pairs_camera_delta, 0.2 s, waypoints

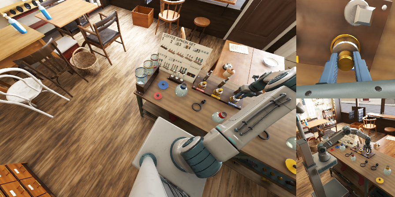R 713 -13 776, 1 46 89, 96 25 -13, 25. Base. Camera 1520, 0 -45 -89

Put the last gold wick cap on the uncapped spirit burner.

position x=+0 y=+3 z=+7 grip=-25
